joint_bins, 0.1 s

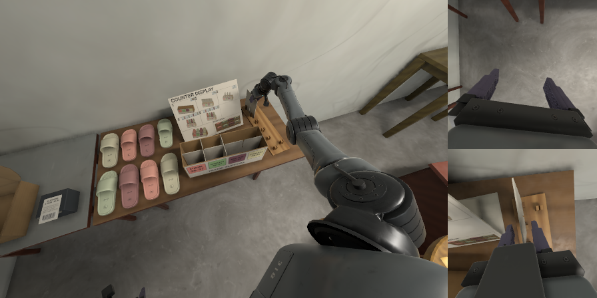R joints 38 43 23 37 -42 -58 24, 555 -745 912, 38 -20 -91, -42 -91 2, 38. L joints -29 7 0 133 31 -83 121, 326 328 868, 35 14 -93, -48 -82 -30, 94. Torso joints 469. Base. Head -49 60. Camera 204 -50 1585, 33 -37 -87, -75 -66 0

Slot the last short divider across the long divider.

128 128 128 128 128 128 128 103 128 128 128 128 128 128 128 255 128 128 128 128 128 128
